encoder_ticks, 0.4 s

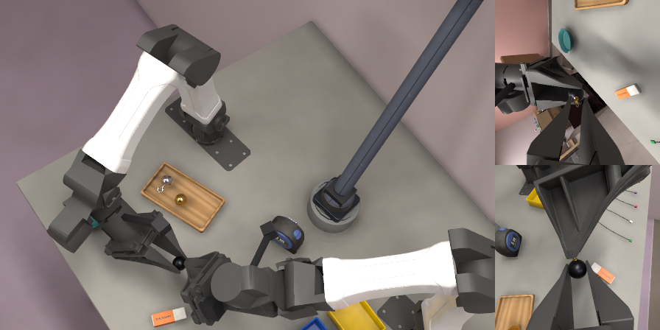R joints 10 13 106 64 42 79, 333 -91 944, -17 73 -66, 95 31 10, 24. L joints 43 3 112 14 72 56, 322 -66 959, 33 -73 -60, 9 65 -75, 17. Camera 614 213 2140, -37 -27 -89, -71 70 9
2166,2194,3250,2781,2521,2943,24,2540,2084,3321,2204,2869,2680,17

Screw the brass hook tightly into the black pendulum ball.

2167,2194,3250,2780,2520,2943,14,2524,2069,3379,2164,2853,2994,0
